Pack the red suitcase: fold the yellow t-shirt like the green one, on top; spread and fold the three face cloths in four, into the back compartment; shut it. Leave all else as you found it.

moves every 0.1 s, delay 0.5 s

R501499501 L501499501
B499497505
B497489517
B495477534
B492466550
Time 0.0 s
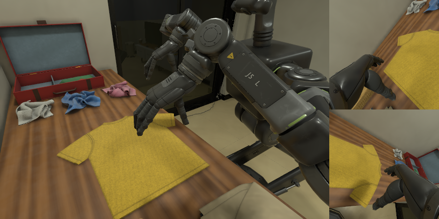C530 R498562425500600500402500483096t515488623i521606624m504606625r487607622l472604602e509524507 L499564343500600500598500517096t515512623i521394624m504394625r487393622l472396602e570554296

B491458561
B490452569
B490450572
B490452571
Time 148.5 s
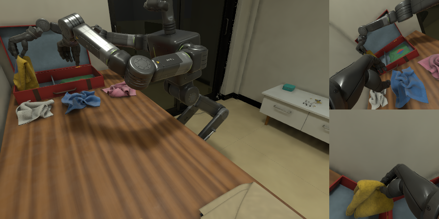C530 R298561502471594482421466449003t512535624i520553626m503553627r487548622l472549609e397544560 L395557462485597519562524425030t515476624i521431625m504431625r488430622l472428609e478552406

R516516509499500501500
R516516509
R517515510
R517515510499500501500e508505522
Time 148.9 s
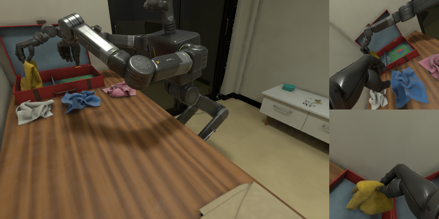C530 R302568505471594482421466449003t513535625i522552626m503553627r487548622l472549609e398550570 L395557462485597519562524425030t515476624i521431625m504431625r488430622l472428609e478552406

R518514510
R518514510
R519513511
R519513511500500501500
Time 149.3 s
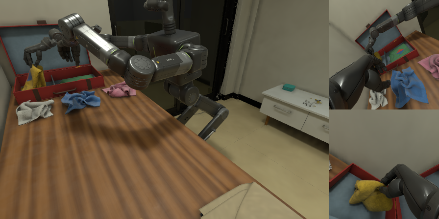C530 R308576508470594481421465450003t513535625i522552626m503553627r487548622l472549609e400554580 L395557462485597519562524425030t515476624i521431625m504431625r488430622l472428609e478552406

R519510511
R519510511499499501500
R520509512
R521509512
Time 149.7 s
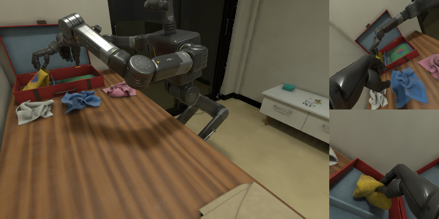C530 R315583513469593480421463450003t513535625i522552626m503553627r487548622l472549609e404556589 L395557462485597519562524425030t515476624i521431625m504431625r488430622l472428609e478552406

R521508512
R520507512500500501500
R516505510
R512503507
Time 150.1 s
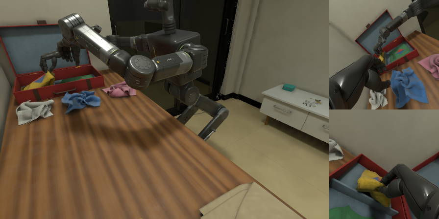C530 R321587517468593480422462450003t513535625i522552626m503553627r487548622l472549609e408558598 L395557462485597519562524425030t515476624i521431625m504431625r488430622l472428609e478552406

R507501503
hold
hold
hold
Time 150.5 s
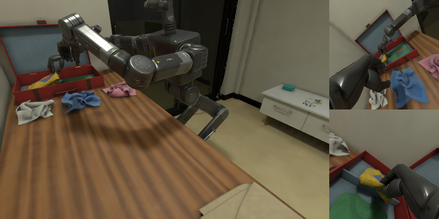C530 R330591522467592479423461450003t513535625i522552626m503553627r487548622l472549609e413558605 L395557462485597519562524425030t515476624i521431625m504431625r488430622l472428609e478552406

hold
R505500502
R509501504500500499500
R514503507
R516503509501501499500
R518504510501500499500
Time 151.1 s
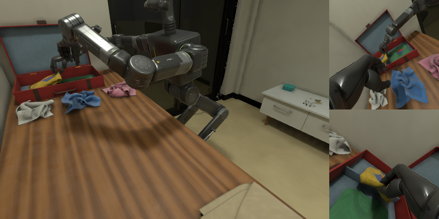C530 R332592524467592479423461450003t513535625i522552626m503553627r487548622l472549609e415558608 L395557462485597519562524425030t515476624i521431625m504431625r488430622l472428609e478552406

R518503510501500498500
R518502509
R518502509501500498500
R518501510501500498500
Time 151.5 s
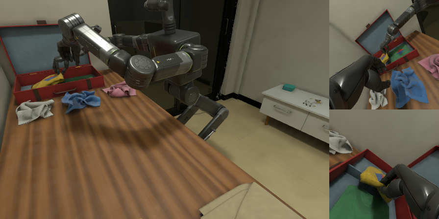C530 R335593525468592479422462450003t513535625i522552626m503553627r487548622l472549609e417558610 L395557462485597519562524425030t515476624i521431625m504431625r488430622l472428609e478552406

R518500510502500498500
R518499510502500498500
R518499510502500498500
R518500510501500497500i498487495m501492496
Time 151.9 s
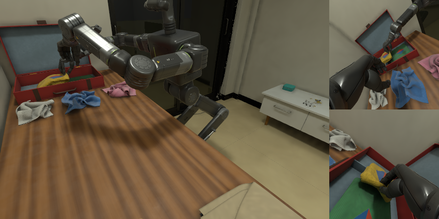C530 R342595529470593480422464450003t513535625i522552626m503553627r487548622l472549609e421556614 L395557462485597519562524425030t515476624i521431625m504431625r488430622l472428609e478552406

R518500510501500497500
R517499510501500498500
R517499510502500498500
R515498508
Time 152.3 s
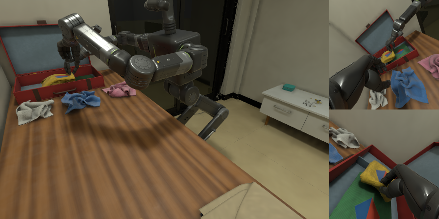C530 R349596533472594482421467449003t513535625i522552626m503553627r487548622l472549609e426555619 L395557462485597519562524425030t515476624i521431625m504431625r488430622l472428609e478552406

R511499505
R506499503500500499500
R503499501
hold
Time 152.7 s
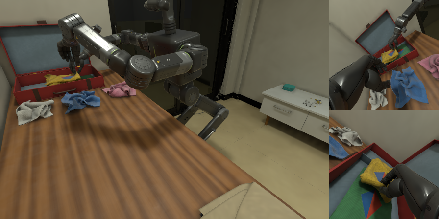C530 R354596537475595484420470449003t512535625i520552626m504553627r487548622l472549609e431552622 L395557462485597519562524425030t515476624i521431625m504431625r488430622l472428609e478552406

hold
hold
hold
hold
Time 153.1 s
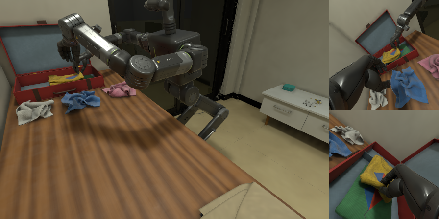C530 R359596540477596485419472448003t512535625i520552626m504553627r487548622l472549609e434551625 L395557462485597519562524425030t515476624i521431625m504431625r488430622l472428609e478552406

R504498501501500500500
R507498503501500499500
R510499506502500497500
R512500508502500496500
R514500508503500496500
R514500508503500496500e506502504
R514501508503500496500e507502504
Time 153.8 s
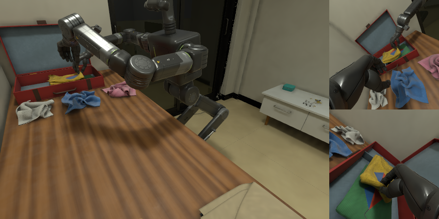C530 R359596540477596486419473448003t512535625i520552626m504553627r487548622l472549609e434551625 L395557462485597519562524425030t515476624i521431625m504431625r488430622l472428609e478552406

R513502507503500495500
R513503507504500494500
R513504507504500494500
R512506506504500494500
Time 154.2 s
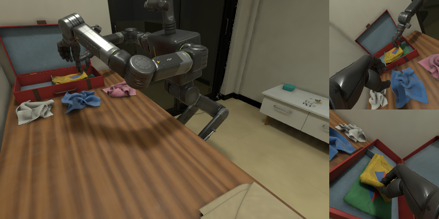C530 R364597543482598489418479447003t512535625i520552626m504553627r487548622l472549609e437550626 L395557462485597519562524425030t515476624i521431625m504431625r488430622l472428609e478552406

R510508506504500494500
R508508504504500495500
R505506502502500496500
R504503501501500498500
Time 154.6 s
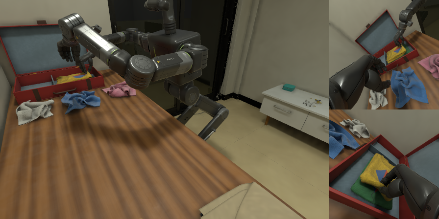C530 R369598546489599493417487446003t512535625i520552626m504553627r487547622l472549609e439550628 L395557462485597519562524425030t515476624i521431625m504431625r488430622l472428609e478552406

hold
hold
hold
hold
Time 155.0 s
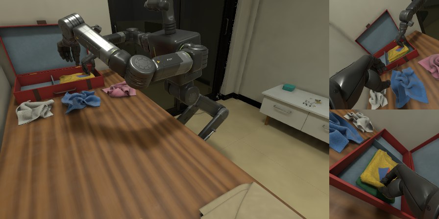C530 R372601549496600497416495446003t512534625i520552626m504552626r487547622l472549609e440550628 L395557462485597519562524425030t515476624i521431625m504431625r488430622l472428609e478552406

hold
hold
R500499500
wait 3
Rt504518494i500489496m501494497r500502500l500502500
Rt503507497i501502500m500503498r500507500l499507501
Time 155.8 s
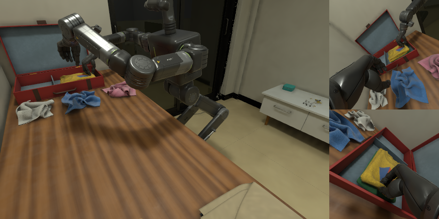C530 R373602549497600498416497446003t512534625i520552626m504552626r487547622l472549609e440550628 L395557462485597519562524425030t515476624i521431625m504431625r488430622l472428609e478552406

Rt503495499i500512500m500512499r499517500l499518501
Rt502491500r500519500l500517500
Rt502489500i499514498m500514499r500515500
Rm500508500l501508499
Rt500498500i500505499m500504500
hold
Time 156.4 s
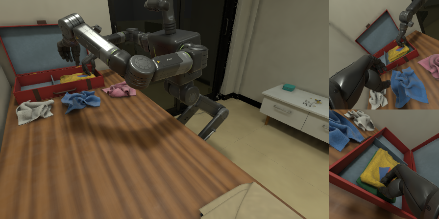C530 R372602549497600498416497446004t513535624i522554627m504554626r487551622l472553610e439550628 L395557462485597519562524425030t515476624i521431625m504431625r488430622l472428609e478552406

Ri500500501
hold
hold
hold
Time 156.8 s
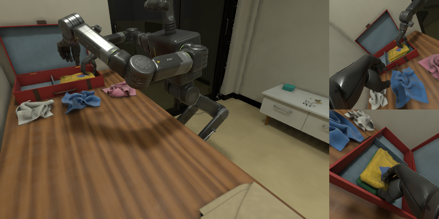C530 R373602549497600498416497446029t516525624i520568625m504569625r487568622l472569609e439550628 L395557462485597519562524425030t515476624i521431625m504431625r488430622l472428609e478552406

R501495499
R500489499501500499500
R499481498
R499474498501500498500
R500471497501500498500
R501468496502500498500
R502469494502500498500
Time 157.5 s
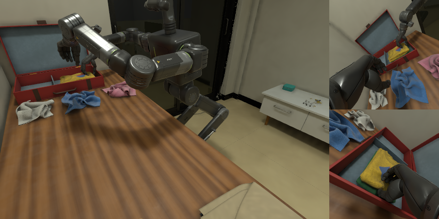C530 R372602549497600498416497446028t515525624i521568626m504568625r487569622l472571609e439550628 L395557462485597519562524425030t515476624i521431625m504431625r488430622l472428609e478552406

R503469493501500498500
R505471491501500498500
R506471489
R507472488502500498500
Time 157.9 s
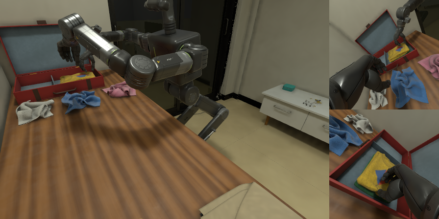C530 R372595549499600499416499446028t515525624i521568626m504568625r487569622l472571609e437550626 L395557462485597519562524425030t515476624i521431625m504431625r488430622l472428609e478552406

R507472487502500497500
R507473484502500496500
R507475482502500496500
R508477480503500496500
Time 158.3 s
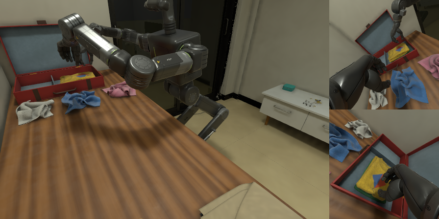C530 R372583546502600501416503446028t515525624i521568626m504568625r487569622l472571609e433551623 L395557462485597519562524425030t515476624i521431625m504431625r488430622l472428609e478552406

R509479479503500496500
R508482480503500497500
R507487484502500498500
R505491490501500499500
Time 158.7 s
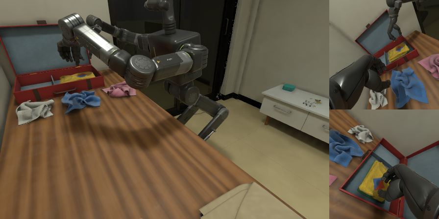C530 R375571541506600504416507446028t515525624i521568626m504568625r487569622l472571609e425551618 L395557462485597519562524425030t515476624i521431625m504431625r488430622l472428609e478552406

hold
R502497499
hold
hold
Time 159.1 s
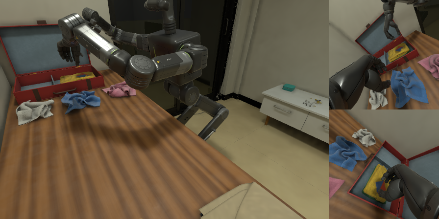C530 R377564534511599507416513447028t515525624i521568626m504568625r487569622l472571609e415550608 L395557462485597519562524425030t515476624i521431625m504431625r488430622l472428609e478552406

R504500492499497501500t500497500i500503500m500503500r500503500l500503500 L504501498499497499500t500502500i500498500m500498500r500498500l500498500
R507502483499494501500 L507503497498493498500
R510505473498491502500 L510508495497489496500
R512508467498490503500 L512512494497486495500
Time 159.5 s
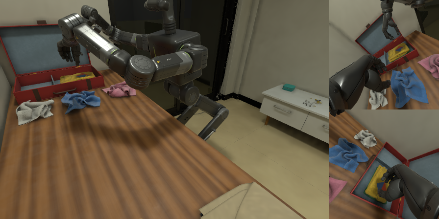C530 R379562531513599508417515447028t515525624i521568626m504568625r487569622l472571609e413549605 L395557462485597519562524425030t515476624i521431625m504431625r488430622l472428609e478552406

R512512465497488503500 L512517494496485495500
R512514466497487503500e493503490 L511520495496485495500
R510518468496486503500 L511524497496485494500
R509520470496486503500 L510525498496485494500
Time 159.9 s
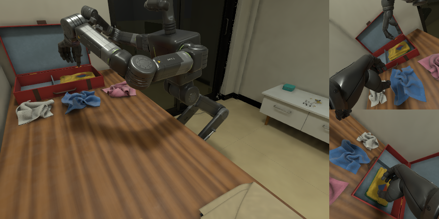C530 R380562528511599508419514444032t515523624i521570626m504570625r487571622l472573609e412549604 L396557461485597517565523428033t515477624i521429625m504429625r488429622l472427609e479552405

R507524472496485503500 L509527498496485494500
R506526475496485504500 L508529499496485495500
R503529479497487503500 L507532501497485495500e500504500
R501532482498489502500 L506534502497486496500e499506501
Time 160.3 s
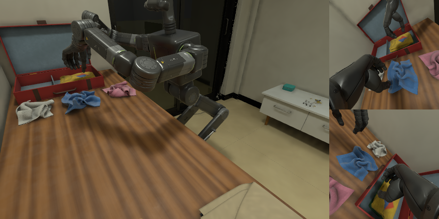C530 R384568513506600506430508429034t515522624i521571626m504571625r487572622l472574609e409551599 L401565458490599509581513443034t515478624i521429626m504429625r488428622l472427609e484552400

R499534485499491501500 L505535503498487497500e499510501
R499535488499493500500 L505537503499489499500e501516500
R499537491500494500500 L505538503500490500500
R499535493500494500500 L505536501500492500500
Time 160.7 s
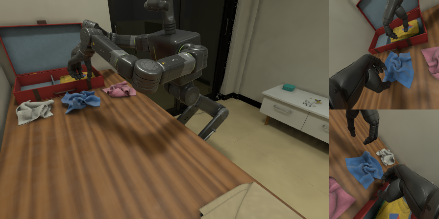C530 R386578502501600501445502416034t515522624i521571626m504571625r487572622l472574609e407555596 L404577458497600502592504460034t515478624i521429626m504429625r488428622l472427609e485553399

R499528495500495500500 L504529501500494500500
R499520497 L503521501500496500500
R500509498500498501500 L502510501
R501503500500499501500 L502503500500499500500
